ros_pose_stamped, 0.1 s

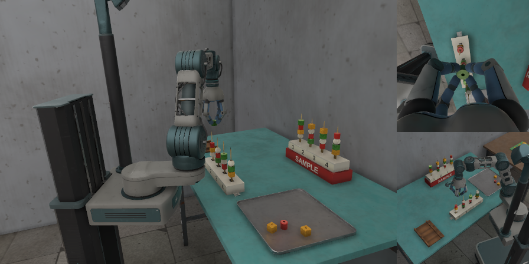R 302 397 253, 0 -1 -100, 83 -55 0, 24, tips 0 -21 156, 21 0 157, 0 21 157, -21 0 157. Base. Camera 354 -828 574, -10 95 -29, 99 9 -6
pose: {position: {x: 0.3020, y: 0.3971, z: 0.2527}, orientation: {x: 0.881, y: 0.473, z: -0.002, w: 0.002}}
gripper: {position: 0.0239}
thumb: {thumb_x: 0.0000, thumb_y: -0.0214, thumb_z: 0.1563}
index: {index_x: 0.0213, index_y: 0.0000, index_z: 0.1566}
middle: {middle_x: 0.0000, middle_y: 0.0215, middle_z: 0.1567}
ring: {ring_x: -0.0211, ring_y: 0.0000, ring_z: 0.1567}
base: {forward: 0.0000, left: 0.0000, turn_left: 0.000}

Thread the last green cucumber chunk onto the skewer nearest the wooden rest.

pose: {position: {x: 0.2894, y: 0.4178, z: 0.2525}, orientation: {x: 0.881, y: 0.473, z: -0.001, w: 0.000}}
gripper: {position: 0.0093}
thumb: {thumb_x: 0.0000, thumb_y: -0.0178, thumb_z: 0.1547}
index: {index_x: 0.0148, index_y: 0.0000, index_z: 0.1539}
middle: {middle_x: 0.0000, middle_y: 0.0148, middle_z: 0.1539}
ring: {ring_x: -0.0146, ring_y: 0.0000, ring_z: 0.1540}
